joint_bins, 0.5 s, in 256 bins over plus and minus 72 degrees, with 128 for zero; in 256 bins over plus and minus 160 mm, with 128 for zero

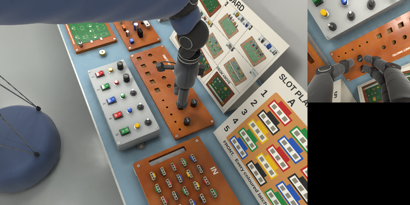R joints -35 130 12 89 -60 33 62, 728 -685 87, -1 1 -100, 61 79 1, 25, tips 0 -24 177, 15 23 178, -15 23 178. Torso joints 565. Base. Camera 393 -1055 779, 30 48 -83, 85 -52 1

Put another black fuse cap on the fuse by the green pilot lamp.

126 127 128 128 130 126 127 42 128 128 128 128 128 128 128 128 128 128 128 128 128
